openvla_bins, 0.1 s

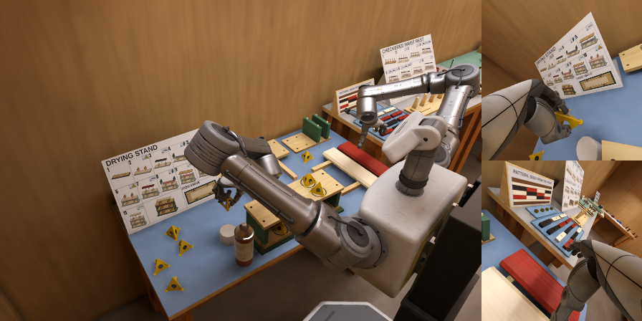R 565 -91 1614, 1 78 62, 74 -42 53, 104, tips 6 -34 118, 25 136 118, 6 136 119, -11 137 114. L -49 140 1289, -20 79 59, 91 37 -19, 22, tips 15 -31 134, 26 -68 135, 7 -70 135, -10 -44 65. Base. Camera 1085, -1 -78 -62

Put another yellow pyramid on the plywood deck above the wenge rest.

128 128 128 128 128 128 255 128 128 128 128 128 128 128 128 128 128 128 128 150 124 132 128 144 141 19 128 128 128 128 128 128 128 128 128 128 128 128 128 128 128
